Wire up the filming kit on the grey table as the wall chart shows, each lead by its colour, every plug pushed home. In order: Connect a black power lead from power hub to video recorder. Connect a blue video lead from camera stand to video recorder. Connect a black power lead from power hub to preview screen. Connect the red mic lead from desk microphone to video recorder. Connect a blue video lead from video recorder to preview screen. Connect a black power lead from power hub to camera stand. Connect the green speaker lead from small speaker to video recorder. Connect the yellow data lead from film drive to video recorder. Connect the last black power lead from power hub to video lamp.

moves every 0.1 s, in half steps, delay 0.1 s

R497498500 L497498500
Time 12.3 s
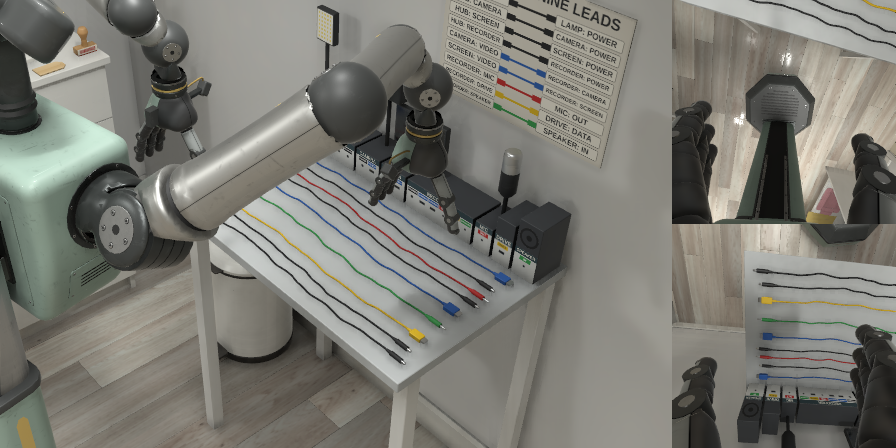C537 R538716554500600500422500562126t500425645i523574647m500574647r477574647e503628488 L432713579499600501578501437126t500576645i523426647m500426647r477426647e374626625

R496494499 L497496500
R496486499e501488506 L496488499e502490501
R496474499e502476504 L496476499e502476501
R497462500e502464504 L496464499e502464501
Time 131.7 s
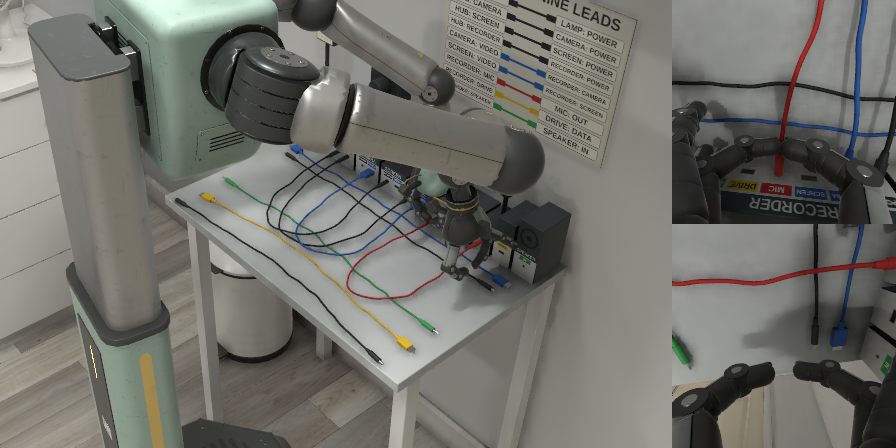C537 R569766573520598493574490567015t500483629i523603629m500515630r477603629e563664513 L555774620505600493436509576000t500506629i523423645m500489631r477423645e491665647

L513494518
hold
L507494512
L501496504
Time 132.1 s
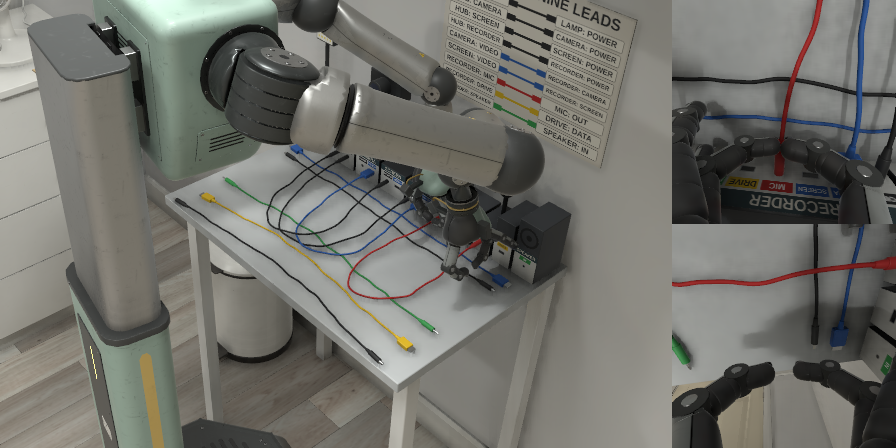C537 R569766573520598493574490567015t500483629i523603629m500515630r477603629e563664513 L556774621505600493436509576000t500506629i523423645m500489631r477423645e491666647

L498498501
L495498496
hold
L494496498t500489492i500500501m500518488
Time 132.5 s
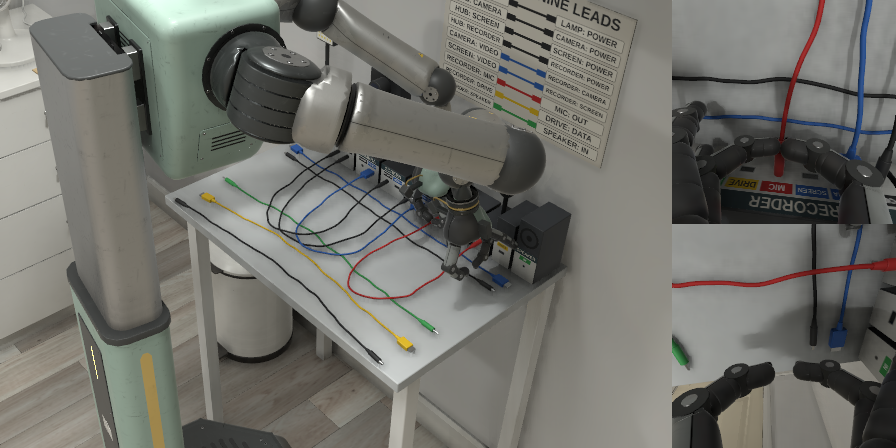C537 R570767573520598493574490567015t500483629i523603629m500515630r477603629e563664513 L556774621506600493435509576000t500506629i523423645m500489631r477423645e490666648

Lt500493495i500501501m500512493r500501500
Lt500494496m500511494
Lt500493495i500501500m500512493r500499500
Lt500497497i500493497m500508495r500492497
Lt500504499i500486493m500501498r500483491
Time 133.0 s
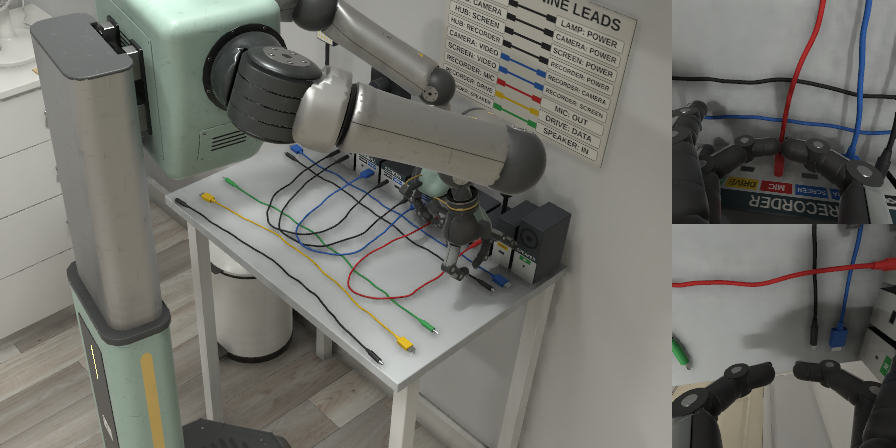C537 R570767573520598493574490567015t500483629i523603629m500515630r477603629e563664513 L555774621506600493435509576000t500507629i523423645m500489631r477423645e490666648

Lt500509499i500477486m500496499r500481488
Lt500510500m500495499r500485490
Li500487490r500489491
Lr500492494
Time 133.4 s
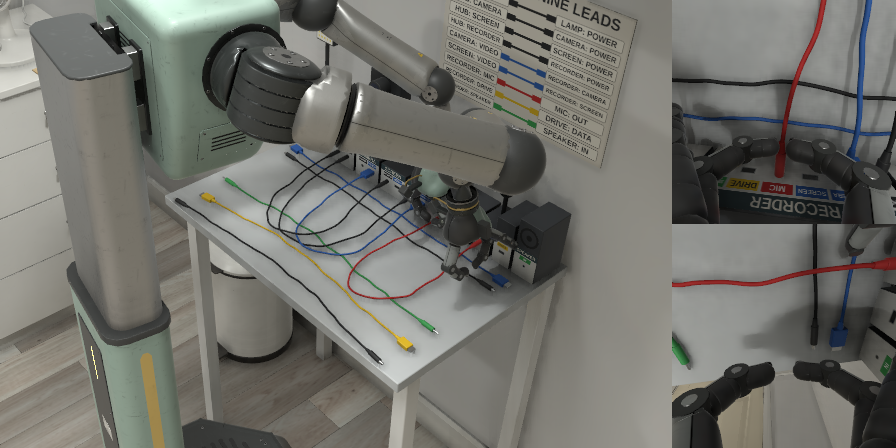C537 R570766573520598493574490567015t500483629i523603629m500515630r477603629e563664513 L555774620506600493435509576010t500514629i523402633m500486630r477403634e490666648

Lt500502500i500497497m500499501
L496496499
L493482496r500496496
L487464494i500497497r500497497
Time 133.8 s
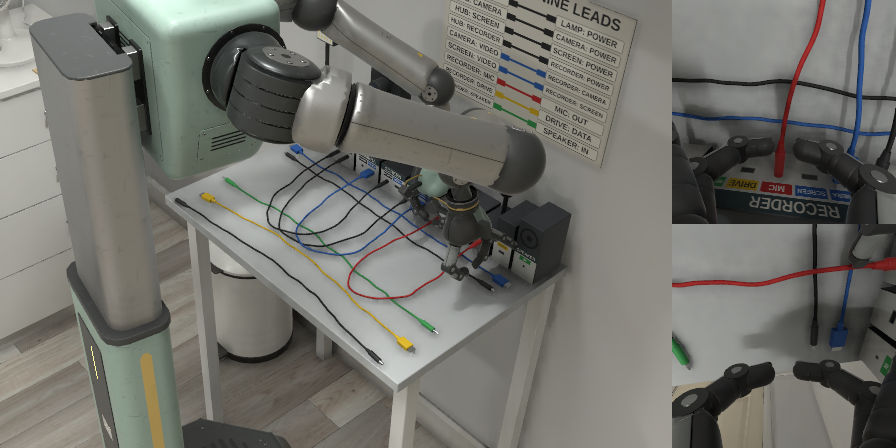C537 R570767573520598493574490567015t500483629i523603629m500515630r477603629e563664513 L555774620506600493435509576015t500517629i523400631m500485631r477400631e490665649

R491498508 L467452499
R486498513 L442448506500496500500r500498498
R487496511 L417456528502478501500r500497497e448476579
L401466549504458499500e432484585
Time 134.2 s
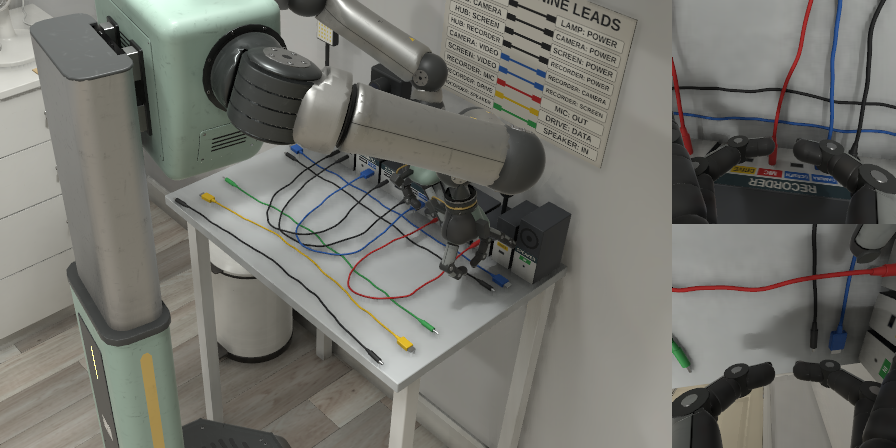C537 R568767574520598493574490567015t500483629i523603629m500515630r477603629e562664515 L546764621506600494433509574015t500517629i523400631m500485631r477400631e482659663

R498498501 L395478562506448500500e424494578
L398486567506442500500e420500569
L401492572508440500500e420502561
L402496574508442500500e421500552
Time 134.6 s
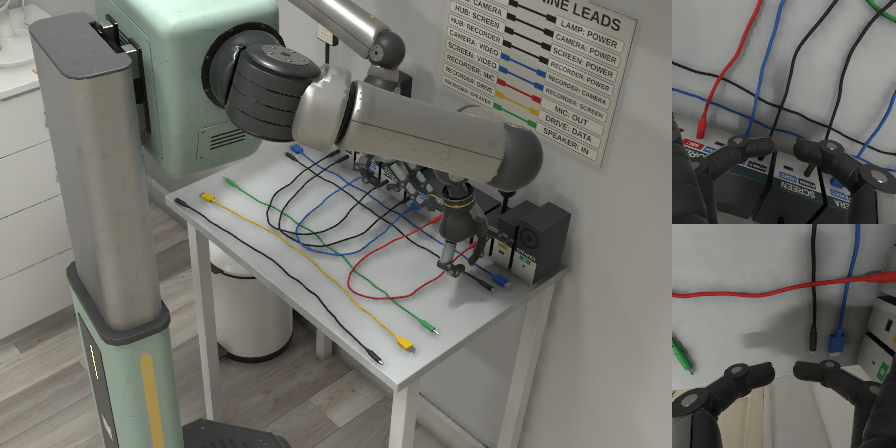C537 R568766575520598493574490567015t500483629i523603629m500515630r477603629e562664515 L524760635508600502409507541015t500517629i523400631m500485631r477400631e465659679

L404498575508442500500e420498546
L406502575508442500500e420498540
L406506575508442500500e420498533
L408506576508442500500e419496529
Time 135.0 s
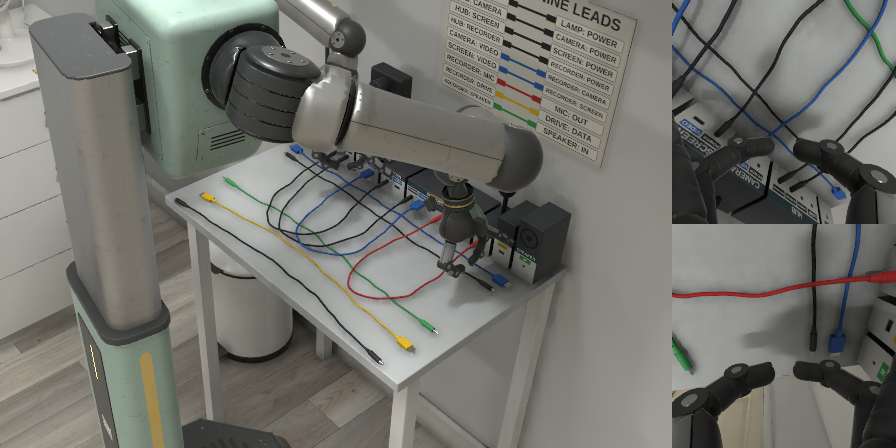C537 R568766575520598493574490567015t500483629i523603629m500515630r477603629e562664515 L504760652506599511400506499015t500517629i523400631m500485631r477400631e446658688

L407508578508442500500e418496525
L409510578508444500500e420496519
L412514577508444500500e423496514
L420516569508448500500e435496509
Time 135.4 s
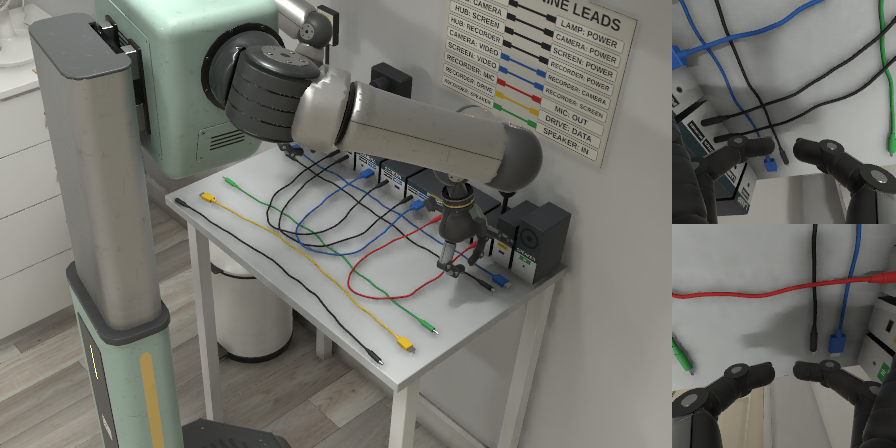C537 R568766575520598493574490567015t500483629i523603629m500515630r477603629e562664515 L484762670500598517410508457015t500517629i523400631m500485631r477400631e427657693

L437518555506460500500e453498503
L459516536504472499500
L481508515504486499500
L495502503
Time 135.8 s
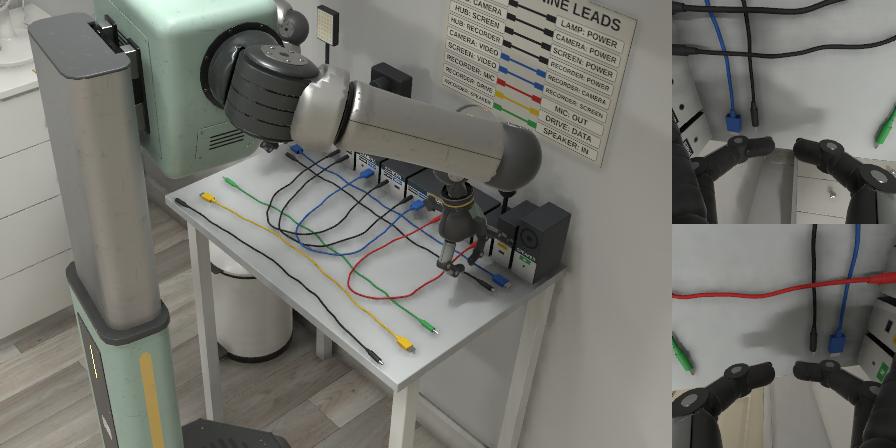C537 R568766575520598493574490567015t500483629i523603629m500515630r477603629e562664515 L472766681495598521426510434015t500517629i523400631m500485631r477400631e419657694

L501498498500500500500
hold
hold
hold
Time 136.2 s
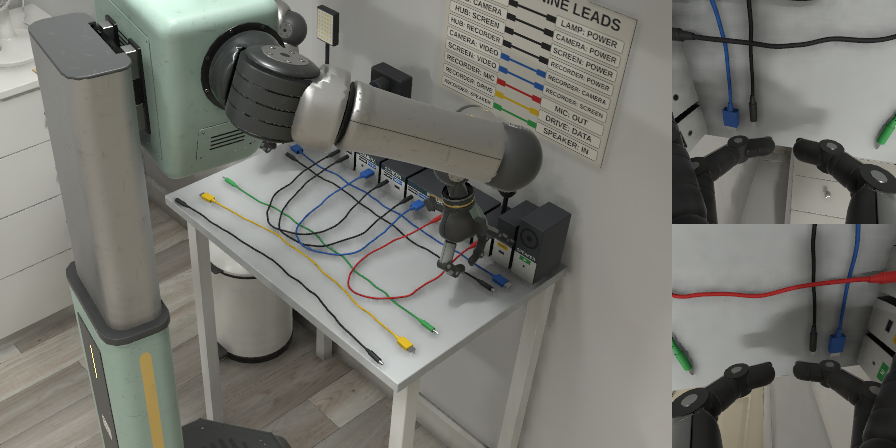C537 R568766575520598493574490567015t500483629i523603629m500515630r477603629e562664515 L472766681495598521426510433015t500517629i523400631m500485631r477400631e419657694

hold
R499500496 L501498496
R500500494 L504498495
hold
hold
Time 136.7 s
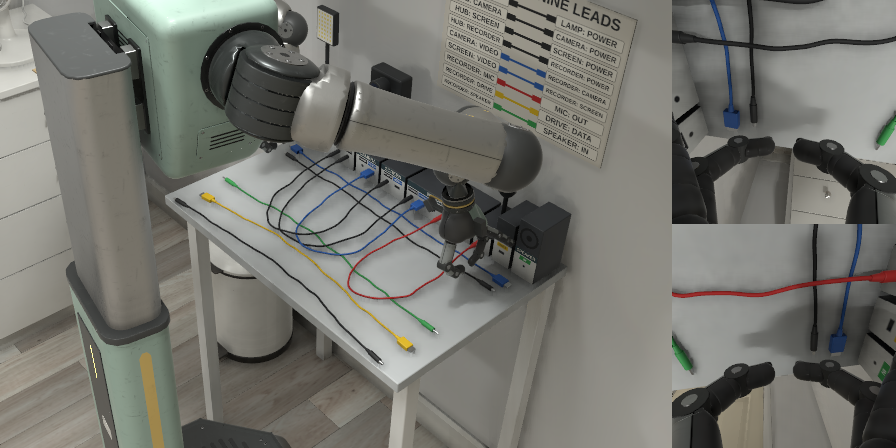C537 R568767575520598493574490567015t500483629i523603629m500515630r477603629e562664515 L473766681495598521426510433015t500517629i523400631m500485631r477400631e420657694

hold
R486500492499500510500 L494500484489500503500
R473504486498500522500 L490504470478500504500
R469510483496502528500e501500498 L490510464474500505500
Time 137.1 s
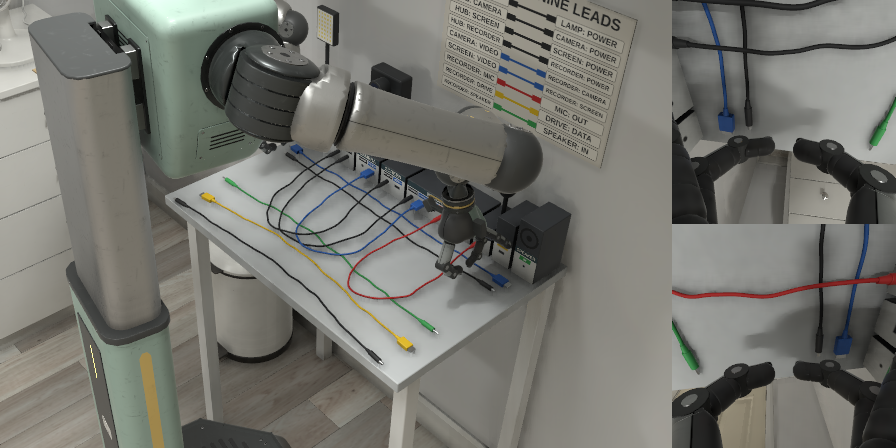C537 R565767573512599492574496567015t500483629i523603629m500515630r477603629e562665513 L472767678493599513426504433015t500517629i523400631m500485631r477400631e419657694

R469516485496502530500e500498506 L488516463471500506500
R474524489498500530500e500498515 L490524468469500508500
R480532490496500530500e496504522 L494532476471498506500
R490536493497502518500 L496536484482498503500
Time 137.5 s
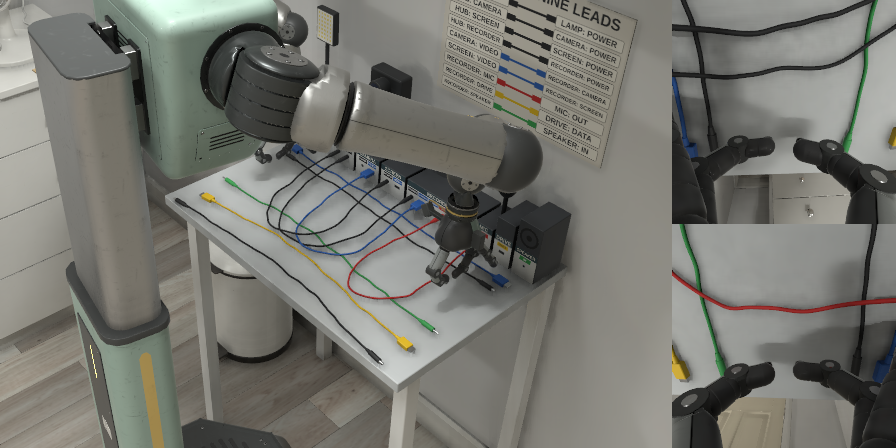C537 R559773571490599489574515566015t500483629i523603629m500515630r477603629e562665516 L470772671488599491426485434015t500517629i523399631m500485631r477400631e420659693

R493536496 L496536491
R495522495 L497522495
hold
Li500498498r500496496
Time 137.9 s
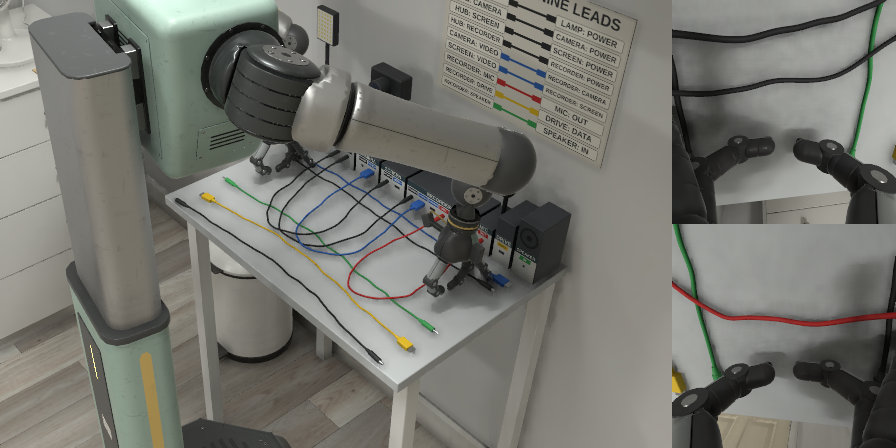C537 R558778570487599489574517565015t500483629i523603629m500515630r477603629e561667517 L470777670487599488427483434015t500517629i523399631m500485631r477400631e421662692

Lr500495496
hold
Li500497497r500497497
R492498491 L492498491r500501500
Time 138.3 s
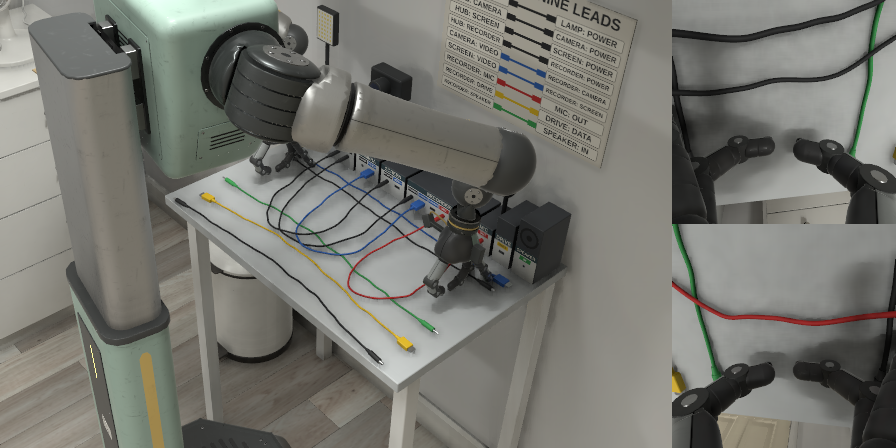C537 R558778570487599489574517565015t500483629i523603629m500515630r477603629e561667517 L470778670487599488427483434015t500517629i523399631m500485631r477396628e421662692

R478498481 L481498480r500501501
R467500470500496500500 L469498468500504500500i500497496r500501501
R458500463500492500500 L461498460500508500500
R453498460500488500500 L456498456499512502500i500497497
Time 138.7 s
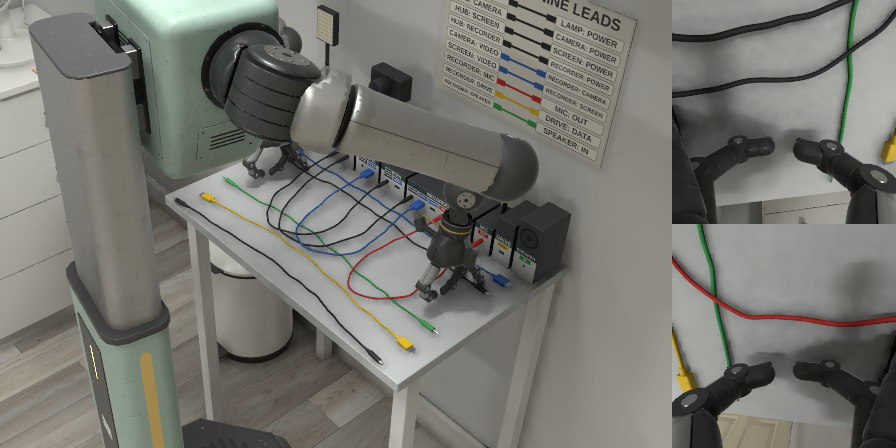C537 R552778565488599488572517568015t500483629i523603629m500515630r477603629e561668511 L464777664487599489425483436015t500517629i523399631m500485631r477397628e417662692

R453498460500488500500 L456498456499512502500i500498497
R455500460500488500500 L456500458500512500500i500497497e485498500
R453500460499488502500 L456500456500512500500e487498501
R455498462499488502500 L460498459500512500500
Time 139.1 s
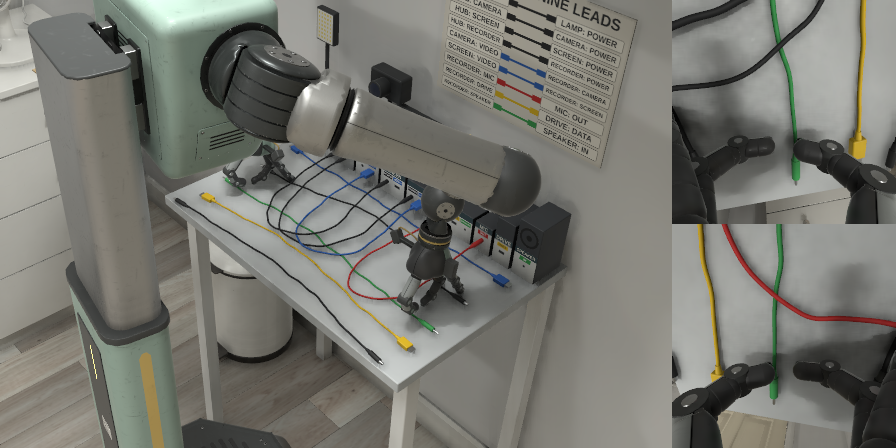C537 R542778557489599487565517574015t500483629i523603629m500515630r477603629e561669505 L454778655486599490419483444015t500517629i523399631m500485631r477397629e413662692

R462498466500490500500 L464498465500510500500i500497496
R479490479501496498500e501492488 L481490478502506501500
R504478493502504494500e506482493 L504476495505502497500i500498498
R534468504503510488500 L532468511510500494500
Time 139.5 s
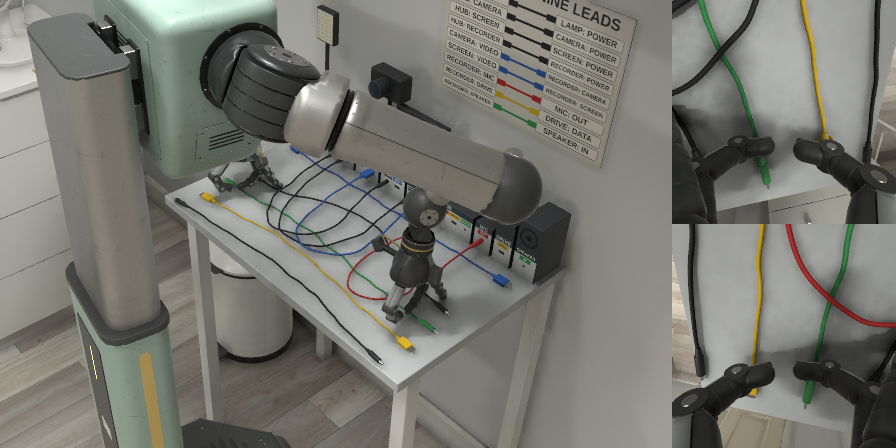C537 R538775552491599487563515576015t500483629i523603629m500515630r477603629e561667501 L450775651487599493416485448015t500517629i523400631m500485631r477397629e411661692

R557464506504514485500 L559464521514498494500
R575468507505518481500 L573466527519498493500
R586476506506520479500 L583474530519498491500
R588482504504520478500 L584482528520498489500e565498498
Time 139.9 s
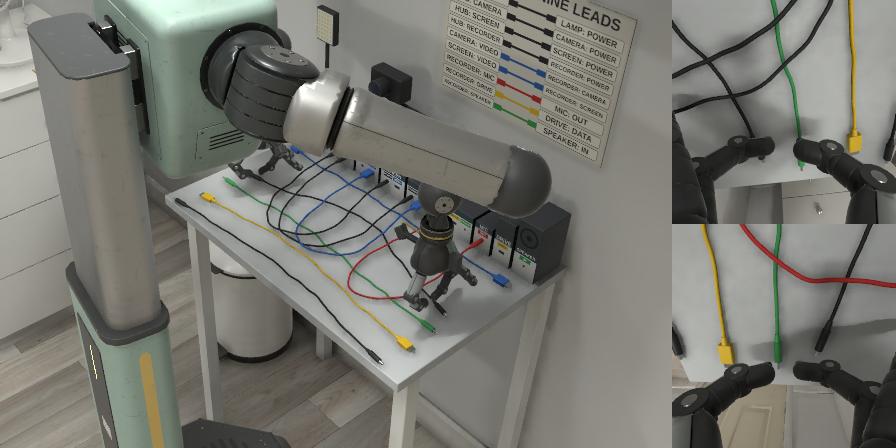C537 R553769554503600491574503567015t500483629i523603629m500515630r477603629e562662497 L465769657493600505416496445015t500517629i523400632m500485631r477397629e420661693

R586484504504520478500 L584486528520496489500
R574488504505518483500 L574490525517498492500
R556494501504512487500 L555494520514498494500
R534496499503508490500 L534494512
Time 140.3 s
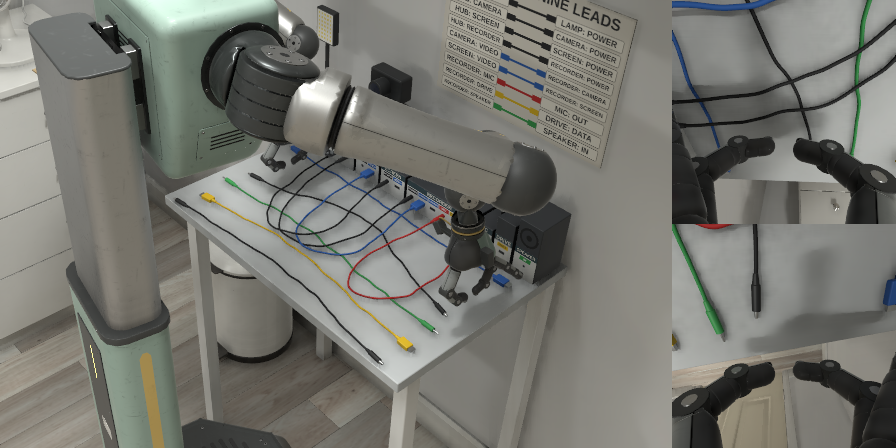C537 R570767555515599493581492557015t500483629i523603629m500515630r477603629e563660496 L482767662499599517418509444015t500517629i523400632m500485631r477397629e432661691

R513498499
L501498498502500499500
hold
L498500499
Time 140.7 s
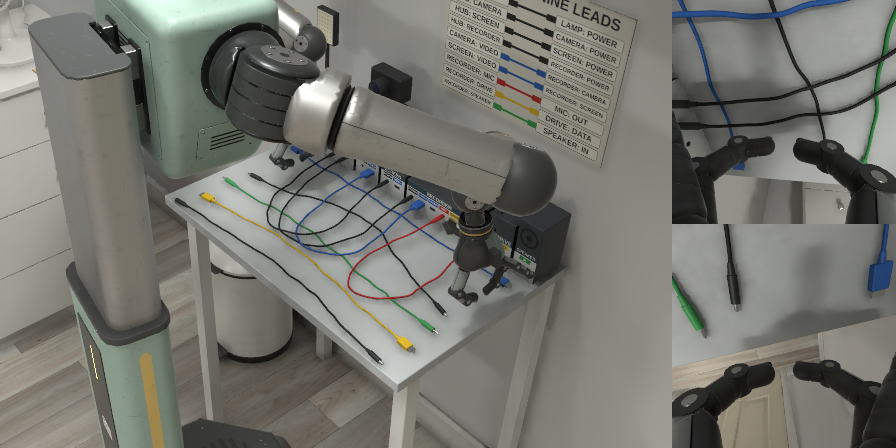C537 R572767555517598493582490556015t500483629i523603629m500515630r477603629e563660495 L483766663500598519418511444015t500517629i523400632m500485631r477397629e433662691

hold
B500500501
B500500511
B499501527
B499502540
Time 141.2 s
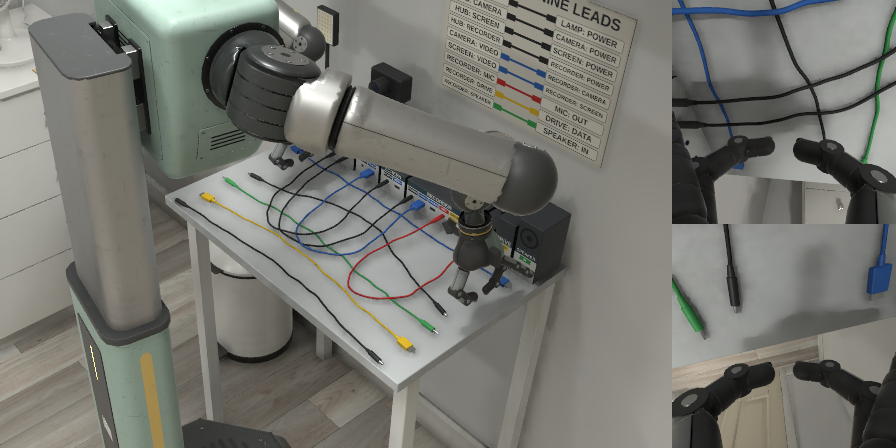C537 R572767558517598494581490558015t500483629i523603629m500515630r477603629e565660500 L481766664499598519419511442015t500517629i523400632m500485631r477397629e428662691

B499502542
B499502533
B499501516
hold
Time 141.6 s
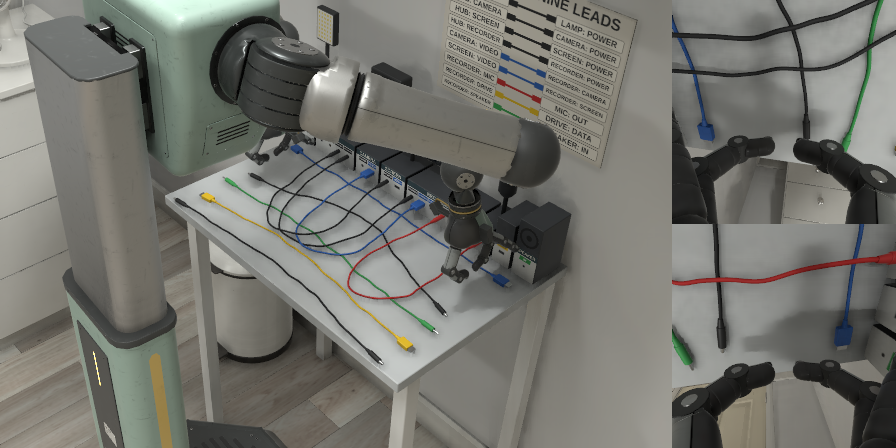C537 R569767574518598495574490566015t500483629i523603629m500515630r477603629e568660514 L467767669497598519426511433015t500517629i523400632m500485631r477397629e413662690

hold
hold
R498498499
hold
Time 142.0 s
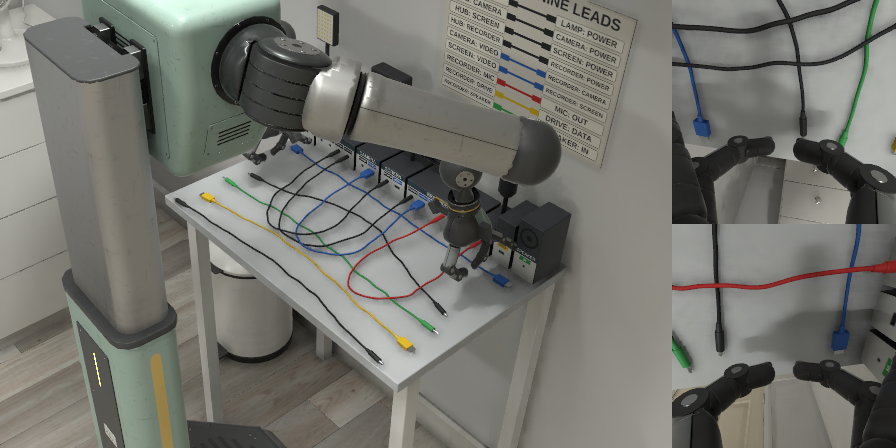C537 R569767573518598496574490566015t500483629i523603629m500515630r477603629e568660513 L467766669497598519426511433015t500517629i523400632m500485631r477397629e414662690

hold
hold
hold
R500498500 L503498512
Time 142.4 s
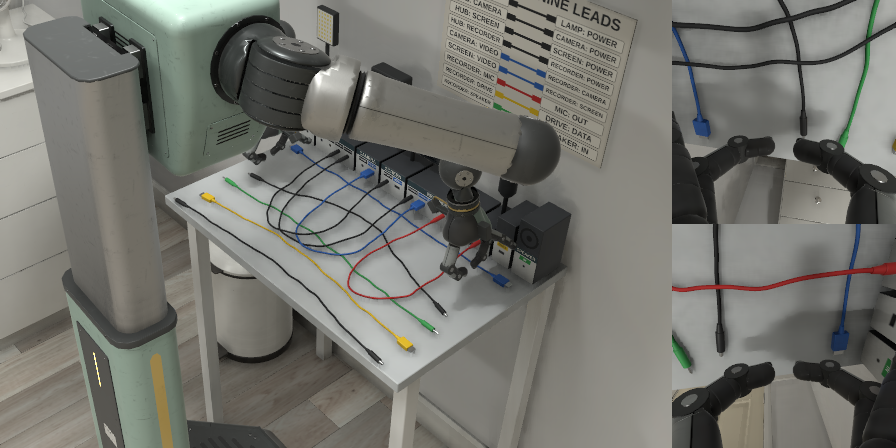C537 R569767573518598496574490566015t500483629i523603629m500515630r477603629e568660513 L467766669497598519426511433015t500517629i523400632m500485631r477397629e414662690

R499498502 L506498531
L508500547
L511500555
L511498550
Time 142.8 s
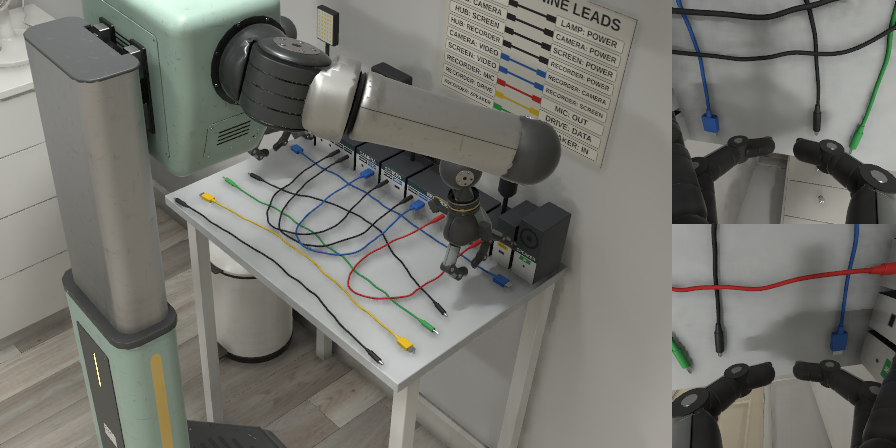C537 R569767574518598496574490566015t500483629i523603629m500515630r477603629e568660513 L469767677497598519426510433015t500517629i523400632m500485631r477397629e412660690

L508498536
L503498519
hold
hold
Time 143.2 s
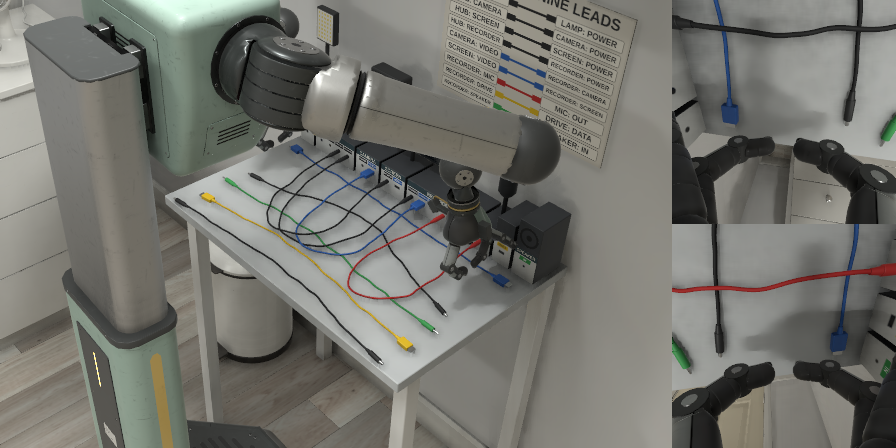C537 R569767574518598496574490566015t500483629i523603629m500515630r477603629e568660513 L471767684497598519426510433015t500517629i523400632m500485631r477397629e412659691

hold
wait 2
L496498498
hold
hold
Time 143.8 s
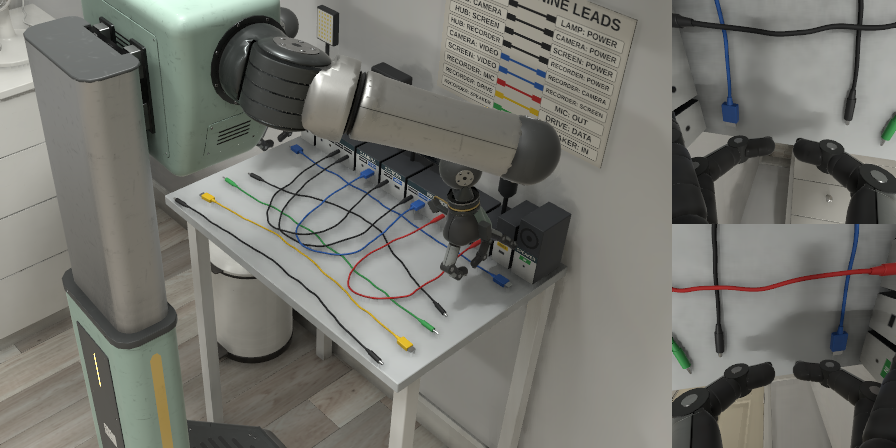C537 R569767574518598496574490566015t500483629i523603629m500515630r477603629e568660513 L470766683497598519426511433015t500517629i523400632m500485631r477397629e411659691

hold
R488506503496500514500 L503502488489500504500
R476516509493500527500 L506508476480500507500
R480526511492502534500 L507514475475500509500
R488534508492502534500 L507522479473500508500
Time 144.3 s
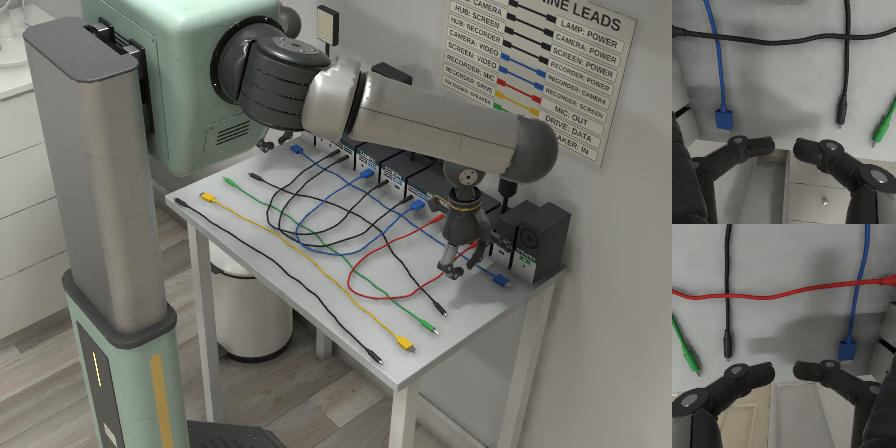C537 R566769575504600492575502566015t500483629i523603629m500515630r477603629e567662518 L471768680494599509426501433015t500517629i523400632m500485631r477397629e414661690

R494538504495500526500 L505526485473500508500
R497538503497500516500 L503530488475500509500
R498522499 L503530493482500505500
R498506499 L502530496e523512492
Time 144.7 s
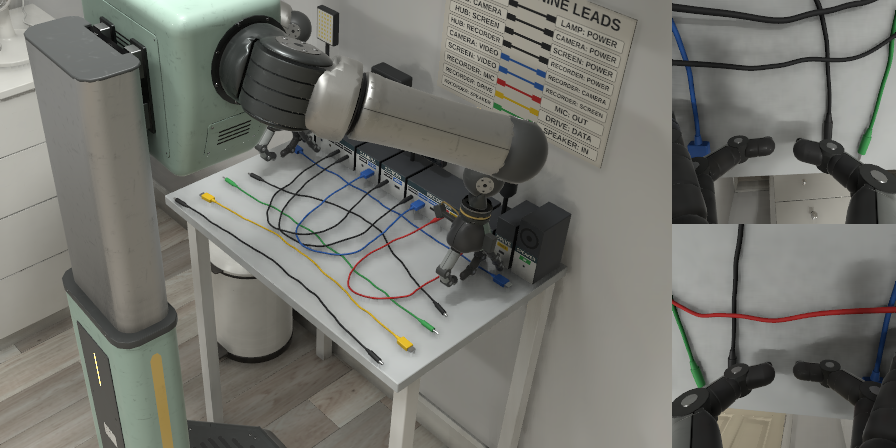C537 R564778576487598488574517565015t500483629i523603629m500515630r477603629e565667523 L473774677487599490426483434015t500517629i523400632m500485631r477397629e420665688

Ri500499501 L498518499
R499498497500500500500i500500499 Li500501500
hold
hold
